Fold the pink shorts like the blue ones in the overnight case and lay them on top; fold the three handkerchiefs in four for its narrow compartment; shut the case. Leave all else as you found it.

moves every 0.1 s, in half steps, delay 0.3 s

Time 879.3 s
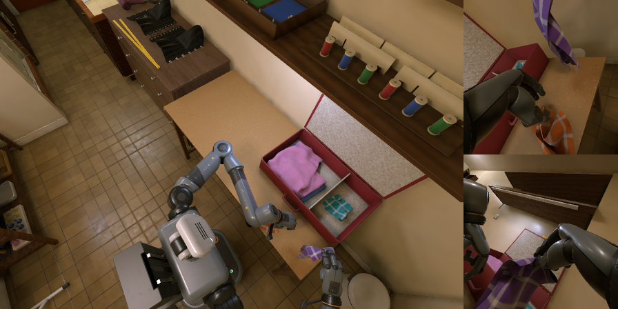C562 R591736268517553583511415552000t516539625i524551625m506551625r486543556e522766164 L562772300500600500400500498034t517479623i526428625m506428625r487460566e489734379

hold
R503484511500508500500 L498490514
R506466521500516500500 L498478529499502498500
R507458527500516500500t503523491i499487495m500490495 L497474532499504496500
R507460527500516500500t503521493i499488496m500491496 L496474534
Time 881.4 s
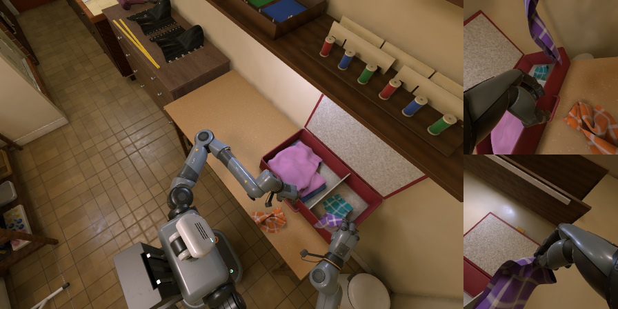C562 R607713294553550568531414540000t516539625i524551625m506550625r486543556e542716168 L565753328507600500400507505034t517479623i526428625m506428625r487460566e469726390

R529498536500512500500t504528488i499484493m500488493 L511486526501502498500
R534504539498510501500t505531486i498482492m500486492 L516486525e496486501
R539506538498508501500t505534484i498480491m500485491 L517486526500502500500e498486499
R539506536500510500500t506537481i498479490m500484490 L517486526500504500500e500496500
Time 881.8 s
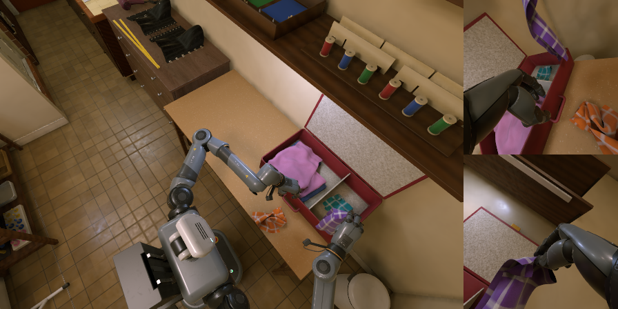C562 R612710299558550564534413537000t516540625i524552625m506550625r486543556e549719174 L567750333509600499401509507034t517479623i526428625m506428625r487460566e467725391

R539506538500510500500t506538481i498478490m500483490 L517486526501504498500
R537504538499508502500 L517486526
R537506538499510502500t506538480 L517486526499502498500
R537506536500510500500 L517486526
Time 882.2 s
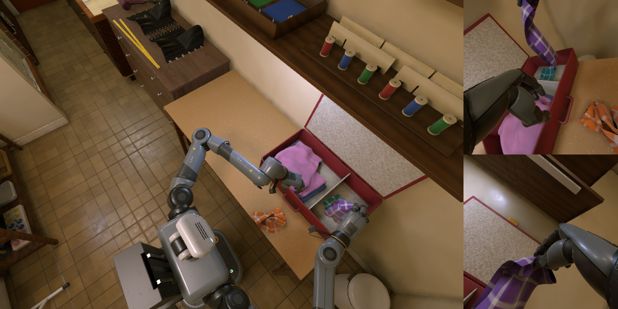C562 R621712308562551559537414535000t516540624i524552625m506550624r486544556e560725184 L571747339509600499401509510034t517479623i526428625m506428625r487460566e467723390

R539506536498510499500 L517488526500502500500
R539506536498508501500t506535483i498480491m500485491e523506550 L518486524501504498500
R534520533499506502500t506538480i498479490m500483490e517508542 L517490522
R532532526499504502500 L515494519
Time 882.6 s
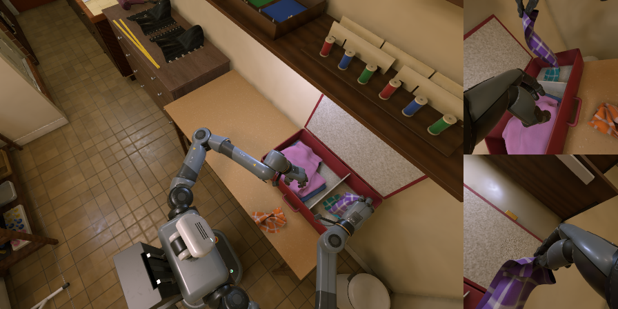C562 R630713316566552554540415533000t516540625i524551625m506550625r486544556e567730195 L575744345510600499401510511034t517479623i526428625m506428625r487460566e467723390

R531540522t506537482i498480491m500484491 L514496515500502500500
R531542522499500502500t504529487i499483493m500488493r500500499 L516496515
R533542524497502503500t503522492i499487495m500491495 L516498517500502500500
R530542525t503521492i499488495 L516498517500502500500
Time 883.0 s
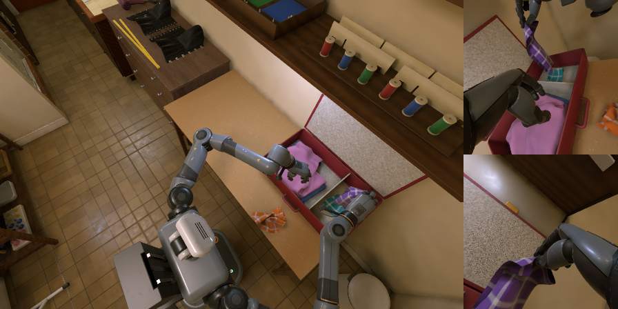C562 R638719323567554551543416533000t516540624i524551625m506550625r486544556e571732205 L578742349510599498401510513034t517479623i526428625m506428625r487460566e469723390

R530540525499500502500t503523491i499487495 L516496517500502500500
R529538521499500504500t503521492i499488495r500500501 L514496517
R519524512 L510498509501502498500
R505508504
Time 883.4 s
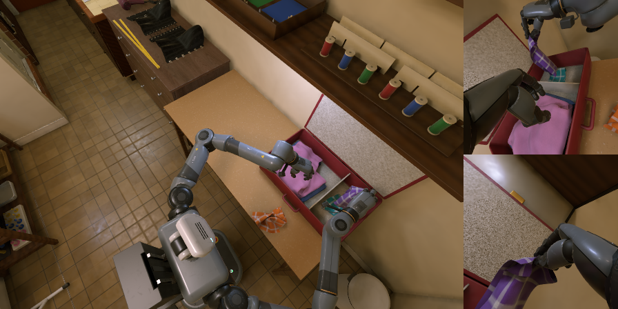C562 R644728328566556550545417534000t516539625i524551625m506550625r486543556e572738212 L582742353510599498402510515034t517479623i526428625m506428625r487460566e471723389

Rm500492496
R498498499
hold
hold
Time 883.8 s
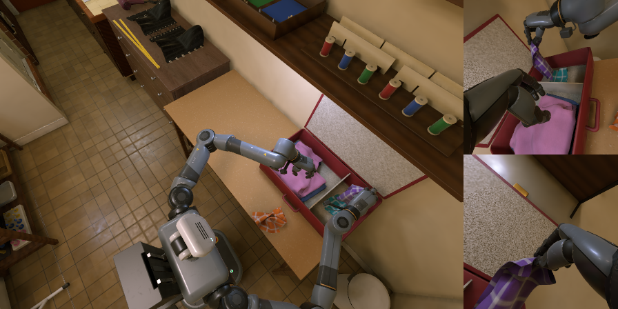C562 R648733330565557549546418534000t516539625i524550625m506550625r486544556e572741216 L584741354510599498402511516034t517479623i526428625m506428625r487460566e472723389

hold
hold
hold
hold
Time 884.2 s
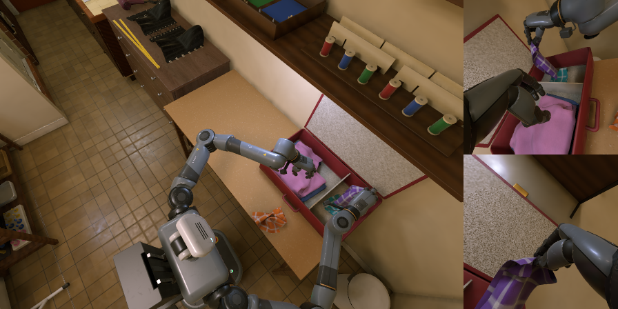C562 R648733330565557549546418534000t516539625i524550625m506549625r486544556e572741216 L584741354510599498402511516034t517479623i526428625m506428625r487460566e472723389

hold
hold
hold
hold
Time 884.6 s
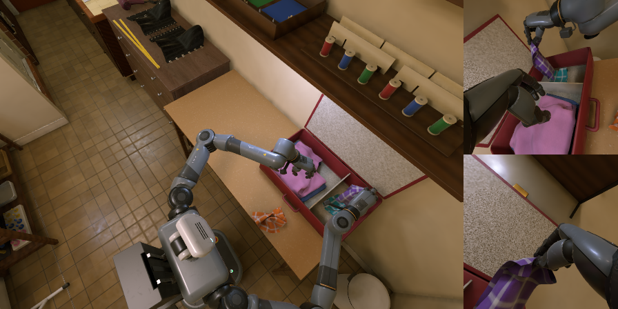C562 R648733330565557549546418534000t516539625i524550625m506549625r486544556e572741216 L584741354510599498402511516034t517479623i526428625m506428625r487460566e472723389

hold
hold
hold
hold
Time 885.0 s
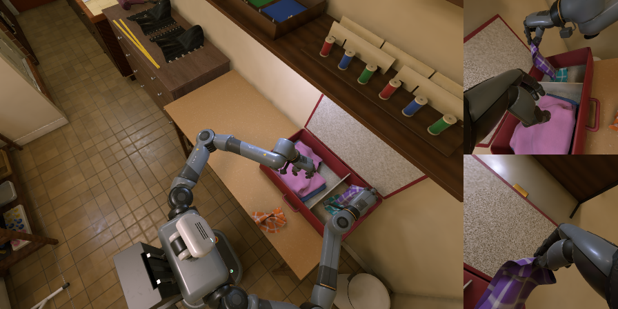C562 R648733330565557549546418534000t516539625i524550625m506549625r486544556e572741216 L584741354511599498402511516034t517479623i526428625m506428625r487460566e472723389

hold
hold
hold
hold
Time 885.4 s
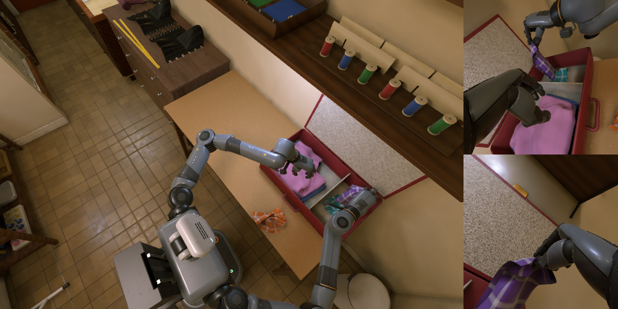C562 R648733330565557549546418534000t516539625i524550625m506549625r486544556e572741216 L584741354511599498402511516034t517479623i526428625m506428625r487460566e472723389

hold
hold
hold
hold
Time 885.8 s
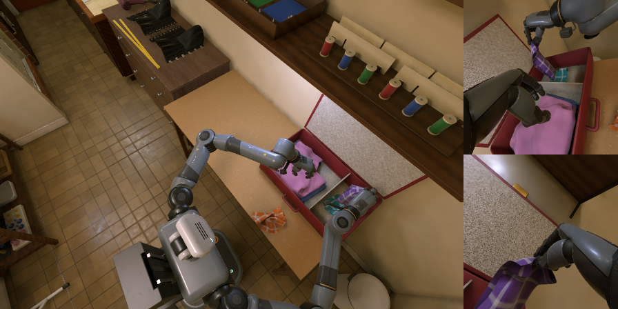C562 R648733330565557549546418534000t516539625i524550625m506549625r486544556e572741216 L584741354510599498402511516034t517479623i526428625m506428625r487460566e472723389

hold
hold
hold
hold
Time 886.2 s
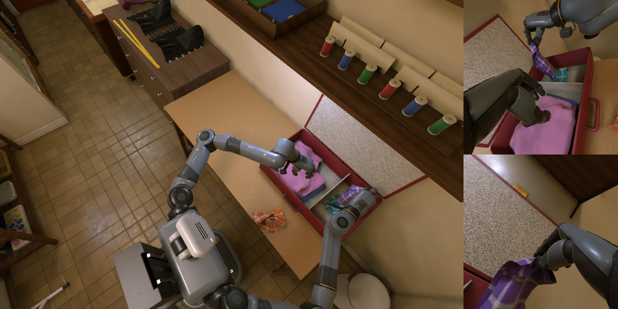C562 R648733330565557549546418534000t516539625i524550625m506549625r486544556e572741216 L584741354510599498402511516034t517479623i526428625m506428625r487460566e472723389

hold
hold
hold
hold
